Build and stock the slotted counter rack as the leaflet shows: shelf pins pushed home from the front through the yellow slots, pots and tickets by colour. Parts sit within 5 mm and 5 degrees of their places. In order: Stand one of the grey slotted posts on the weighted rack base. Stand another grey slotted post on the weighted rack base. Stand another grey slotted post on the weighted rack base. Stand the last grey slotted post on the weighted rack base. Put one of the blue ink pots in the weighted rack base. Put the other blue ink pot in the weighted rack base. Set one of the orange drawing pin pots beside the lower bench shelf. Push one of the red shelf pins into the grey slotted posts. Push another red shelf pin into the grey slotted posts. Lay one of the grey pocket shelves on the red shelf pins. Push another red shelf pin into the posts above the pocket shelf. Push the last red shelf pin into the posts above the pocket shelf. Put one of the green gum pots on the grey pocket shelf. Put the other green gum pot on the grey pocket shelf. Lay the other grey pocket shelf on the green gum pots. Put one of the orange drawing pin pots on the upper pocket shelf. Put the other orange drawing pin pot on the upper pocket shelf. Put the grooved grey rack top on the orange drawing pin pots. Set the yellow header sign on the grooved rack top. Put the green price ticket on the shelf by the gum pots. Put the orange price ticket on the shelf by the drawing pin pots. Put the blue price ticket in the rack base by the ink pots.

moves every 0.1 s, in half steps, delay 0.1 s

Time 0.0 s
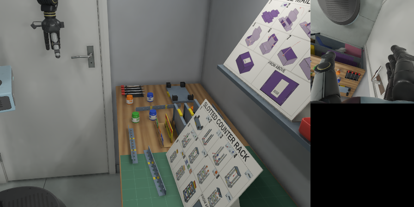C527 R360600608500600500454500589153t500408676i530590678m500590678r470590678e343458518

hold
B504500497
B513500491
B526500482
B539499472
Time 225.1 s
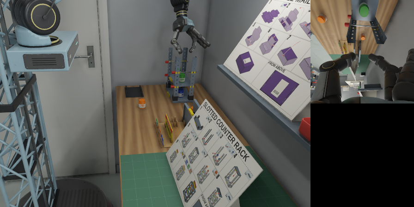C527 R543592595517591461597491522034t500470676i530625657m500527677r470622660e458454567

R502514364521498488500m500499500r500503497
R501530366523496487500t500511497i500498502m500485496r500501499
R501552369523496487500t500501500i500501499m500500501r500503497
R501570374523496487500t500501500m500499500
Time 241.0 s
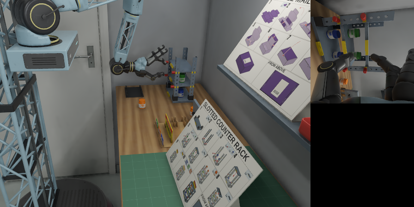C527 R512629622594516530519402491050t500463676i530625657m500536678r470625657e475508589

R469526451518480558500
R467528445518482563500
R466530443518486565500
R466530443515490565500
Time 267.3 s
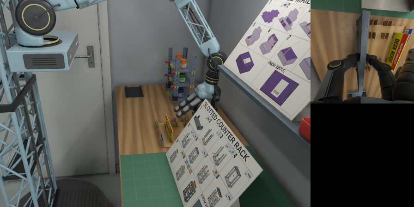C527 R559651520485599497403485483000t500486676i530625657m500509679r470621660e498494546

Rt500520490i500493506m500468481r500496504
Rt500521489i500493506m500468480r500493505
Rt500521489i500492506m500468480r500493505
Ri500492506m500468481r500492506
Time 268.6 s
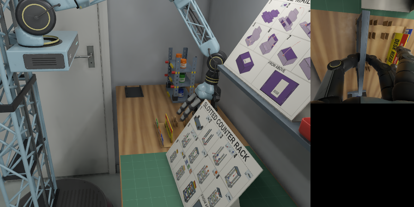C527 R559651520485599497403485483000t500487675i530601674m500507677r470602674e499494545

Ri500498501r500498501
R500496500i500497501r500497502
R500492500
R500484500
R500474500r500500499
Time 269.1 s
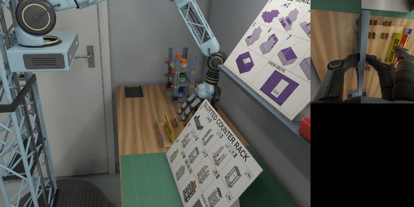C527 R559650520485599497403485483000t500487675i530594676m500507677r470599675e498493546

R500460500
R500444500r500500499
R499432506502494496500r500496501
R496426512504486492500
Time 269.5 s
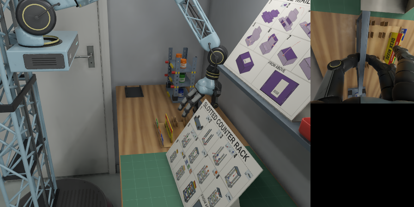C527 R559643520486599497403485483000t500487675i530594676m500507677r470599674e496488546

R491428523507476488500
R490436536508464480500
R487444545509454474500
R485448549508450473500e455412455
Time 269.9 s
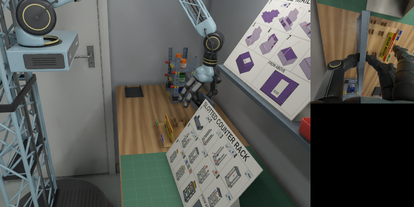C527 R559630525495600500406495467000t500487675i530594676m500507677r470595676e488473544

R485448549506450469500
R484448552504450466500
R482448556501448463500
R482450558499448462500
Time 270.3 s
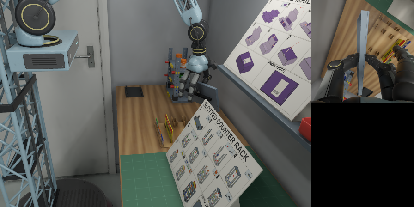C527 R556618536519598506428518433000t500487675i530594676m500507677r470595676e477452532

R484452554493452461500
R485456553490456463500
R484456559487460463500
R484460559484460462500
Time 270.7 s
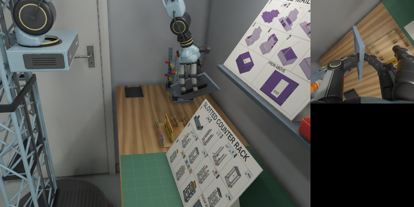C527 R553609548541590511462528412000t500489674i530594676m500507678r470595676e470444524

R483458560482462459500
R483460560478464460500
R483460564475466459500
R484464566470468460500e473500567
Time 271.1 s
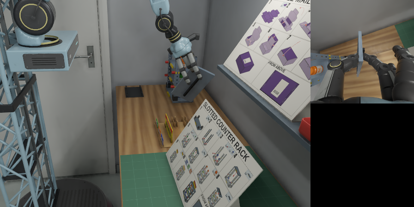C527 R550600560562577512495520402000t500488674i530594676m500508678r470595676e464440532

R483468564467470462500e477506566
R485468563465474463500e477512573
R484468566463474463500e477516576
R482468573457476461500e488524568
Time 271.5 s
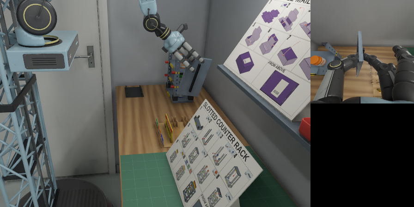C527 R547593573578561511518495402000t500488674i530594676m500508678r470595676e459442546

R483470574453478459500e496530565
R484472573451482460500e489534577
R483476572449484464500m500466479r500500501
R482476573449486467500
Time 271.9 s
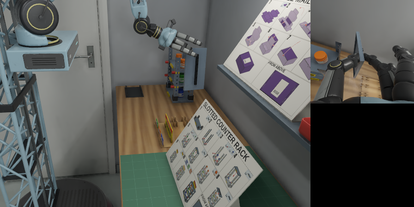C527 R544586588591542507527457413000t500489674i530594676m500508678r470595676e456448561

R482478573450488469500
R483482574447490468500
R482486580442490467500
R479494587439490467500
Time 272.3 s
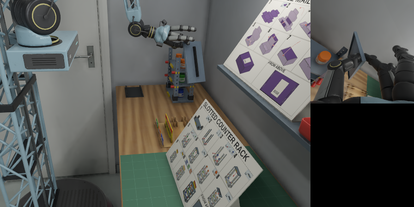C527 R541582603597524504521424438000t500489674i530594676m500508678r470595677e448456579

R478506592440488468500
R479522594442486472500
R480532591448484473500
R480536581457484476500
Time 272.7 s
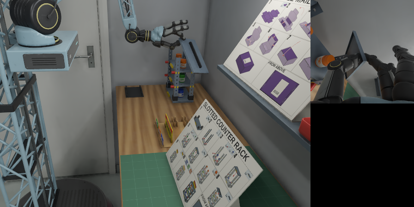C527 R537584622600506507507403477000t500489674i530594676m500509679r470595677e440471597

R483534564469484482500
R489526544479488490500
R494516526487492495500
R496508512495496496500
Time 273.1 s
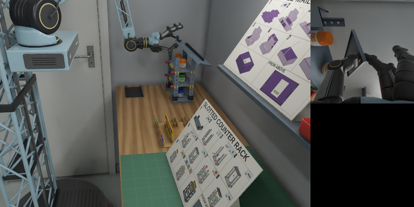C527 R534590634599497516498400498000t500489674i530594676m500509679r470595677e437481605

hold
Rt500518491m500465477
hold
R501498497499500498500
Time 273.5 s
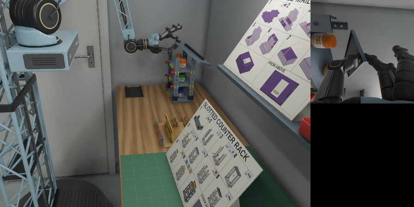C527 R533591635598497517497400499000t500489674i530594676m500509679r470595677e437482605

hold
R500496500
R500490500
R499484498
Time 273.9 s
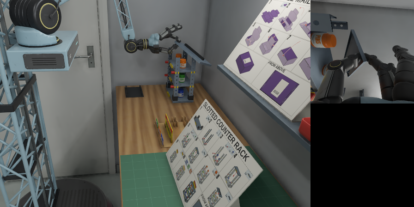C527 R533591635598497517497400500000t500489674i530594676m500509679r470595677e437482605

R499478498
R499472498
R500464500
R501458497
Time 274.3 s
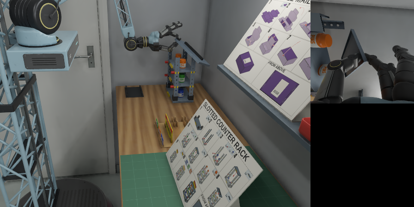C527 R533587635598497517497400500000t500489674i530594676m500509679r470595677e436479604

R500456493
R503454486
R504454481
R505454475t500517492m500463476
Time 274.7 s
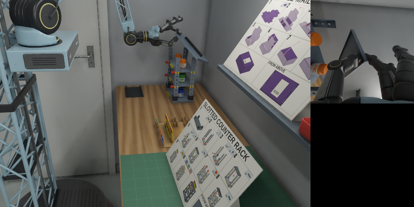C527 R534577633598497517497400499000t500489673i530594676m500509679r470595677e434469598

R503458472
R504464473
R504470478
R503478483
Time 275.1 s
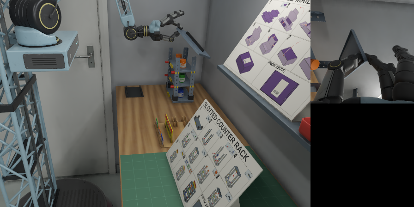C527 R534570628598497517497400499000t500489673i530594676m500509679r470595677e434462593

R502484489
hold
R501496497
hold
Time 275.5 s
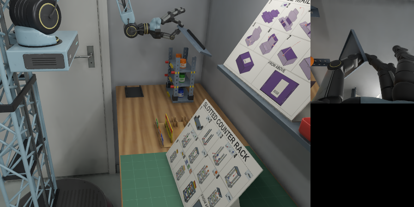C527 R535567626598497517497400499000t500489673i530594676m500509679r470595677e433460592

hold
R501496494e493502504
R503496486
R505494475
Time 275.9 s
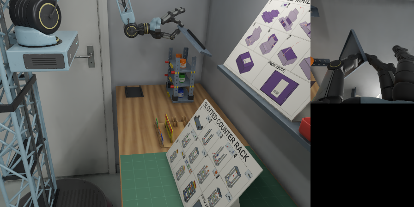C527 R535567626598497517497400499000t500489673i530594676m500509679r470595677e433460592

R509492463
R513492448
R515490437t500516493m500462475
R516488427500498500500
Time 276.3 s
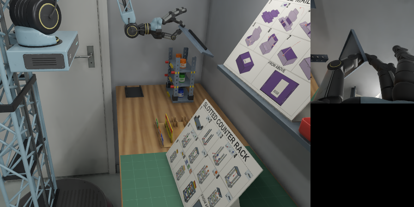C527 R537566618598497517497400499000t500489673i530594676m500509679r470595677e435458589

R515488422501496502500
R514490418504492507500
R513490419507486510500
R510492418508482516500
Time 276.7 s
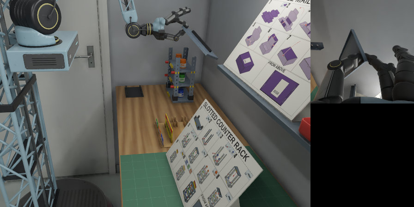C527 R540564602598500521501400497000t500489673i530594676m500509679r470595677e440452580

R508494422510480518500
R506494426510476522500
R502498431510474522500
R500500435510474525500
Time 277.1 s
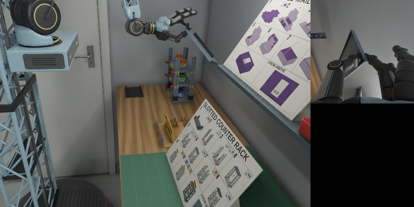C527 R541563587593512536516402491000t500489673i530594676m500509679r470595677e446443563

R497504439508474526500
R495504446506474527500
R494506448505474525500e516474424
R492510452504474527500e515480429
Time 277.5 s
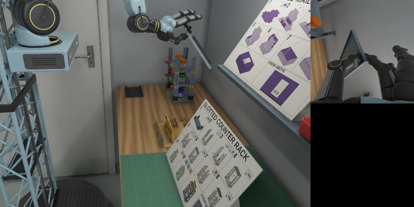C527 R540565576581525552535407490000t500489674i530594676m500509679r470595677e450436547

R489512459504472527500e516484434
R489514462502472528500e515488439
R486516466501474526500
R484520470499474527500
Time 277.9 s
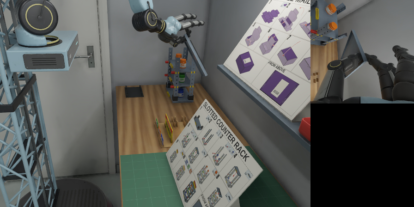C527 R538568568565538566554416496000t500489674i530594676m500509679r470595677e453434535

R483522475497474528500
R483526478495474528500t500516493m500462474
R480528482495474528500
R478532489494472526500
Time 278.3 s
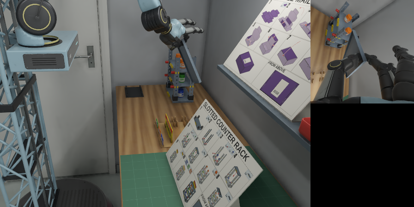C527 R533573563544550575569428508000t500489674i530594676m500508678r470595677e456434528

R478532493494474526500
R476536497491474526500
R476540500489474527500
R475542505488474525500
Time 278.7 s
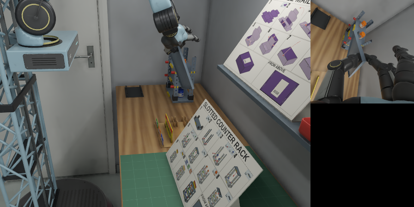C527 R528581562520560577578442525000t500489674i530594676m500508678r470595677e462438529

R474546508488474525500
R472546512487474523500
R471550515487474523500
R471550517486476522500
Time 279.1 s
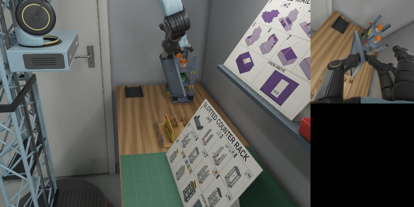C527 R522589563498567574580457541000t500488674i530594676m500508678r470595677e467443532

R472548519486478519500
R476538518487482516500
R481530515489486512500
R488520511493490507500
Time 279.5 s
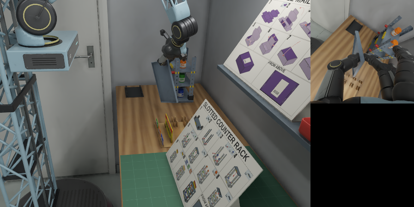C527 R516600567476573564577475558000t500488674i530594676m500508678r470595677e473452542

R492512506496494505500
R497506502
hold
R500498500
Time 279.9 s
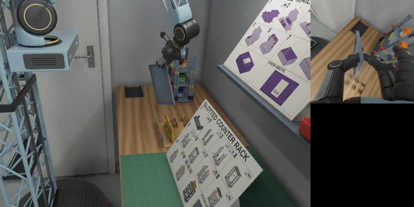C527 R514603568471574561576479562000t500488674i530594676m500508678r470595677e474454544

hold
R499498498
R499502498
R500504500499500498500
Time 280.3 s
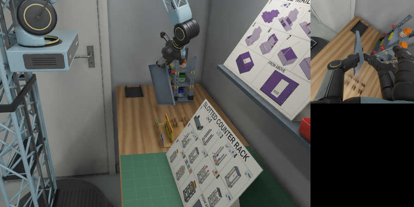C527 R514603568471574561576478562000t500488674i530594676m500508678r470595677e474454544

R498510501494500494500
R496514501492500491500
R494520502489500488500
R494522502488500486500
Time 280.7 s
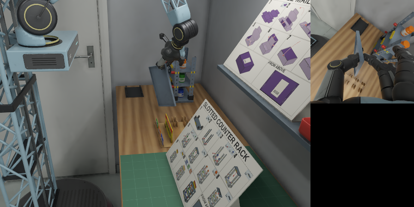C527 R514606568474577558575478563000t500488674i530594676m500508678r470595677e472454546

R492522506488500486500
R488520508488502486500
R486518512489502488500
R481514515490500490500
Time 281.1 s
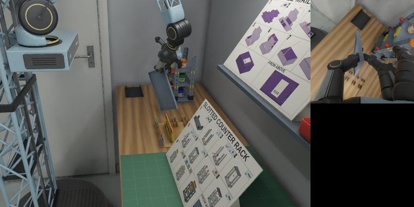C527 R512611569482584552573476564000t500488674i530594676m500507678r470595677e468452550

R479512519490500490500
R474508522490500490500
R470508527489500491500e462486533
R466508532488500489500
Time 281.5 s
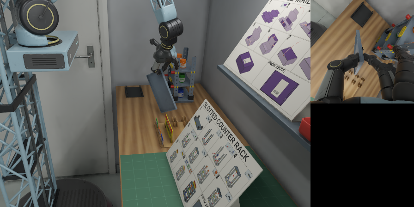C527 R508614573488588546571475565000t500488674i530594676m500507678r470595677e463450555

R463510537488502486500
R458512538487502485500
R455516540485502486500
R455520545485502486500
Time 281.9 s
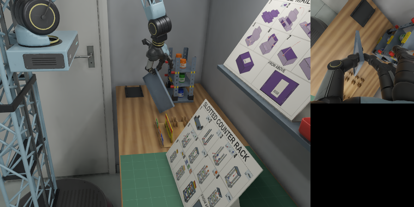C527 R501616580496592540570474567000t500488674i530594676m500508678r470595677e456447559

R454524546485502486500
R454526543487502487500
R456528542487502487500
R460530541488502489500
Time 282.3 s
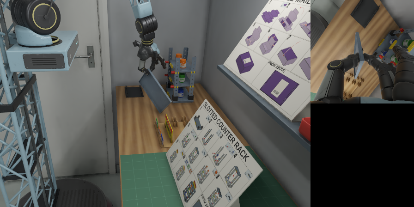C527 R491621589506595529569475568000t500488674i530594676m500507678r470595677e445447570

R459532540488500489500e452522564
R460534537488500489500e443528573
R461534536488502489500e436534577
R468532534489502491500e434538574
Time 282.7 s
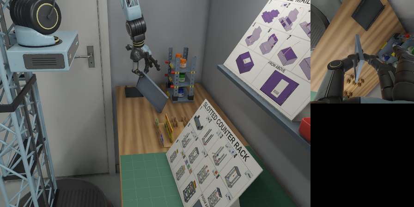C527 R484627596513597521567476570000t500488674i530594676m500507678r470595677e437450580

R471532529492502491500e435540571
R476532526492500491500e437540564
R480528523492500491500e444536553
R483522518493500493500
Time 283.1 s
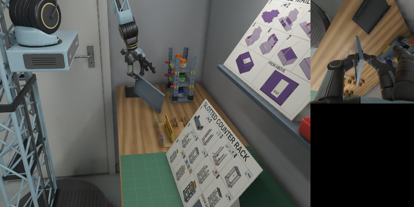C527 R478634602519597513566477571000t500488674i530594676m500507677r470595677e425458594

R488516511497502495500
R492508506498500497500t500518492m500464477
R498504504499500498500
hold
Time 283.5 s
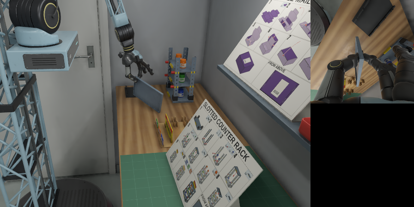C527 R475638605524597509566477572000t500488675i530594676m500507677r470595677e417463601

hold
R499498498
hold
R497504502499500498500
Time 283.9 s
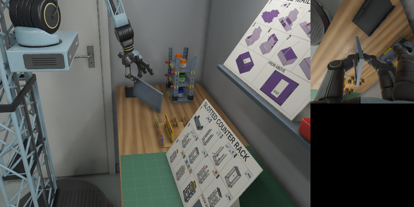C527 R475638605524597509566477572000t500488675i530594676m500507677r470595677e417463601

R496508508496500498500
R492516513491500494500
R491520516489500491500
R487524516488500489500
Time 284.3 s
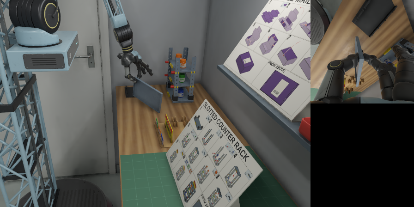C527 R474640606526596506565478573000t500488675i530594676m500507677r470595677e414465603

R485526517488500489500
R488522515490500492500
R492518510492500496500
R498512504
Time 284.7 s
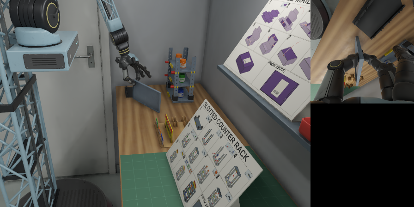C527 R472646609533594497564480574000t500488675i530594676m500507677r470595677e406473610

R500508500
hold
hold
Rt500514494m500472484
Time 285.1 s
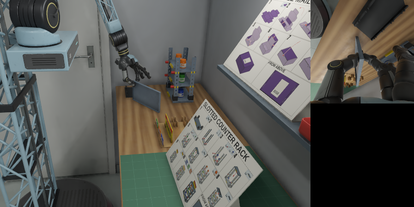C527 R472647610533594495564481575000t500488675i530594676m500507677r470595677e405474611

R500500500500500500500t500505498m500490495
Rt500499500m500500501
Rm500500499
Rt500499500m500500499
Rt500499500m500500499
Rt500497500m500502500
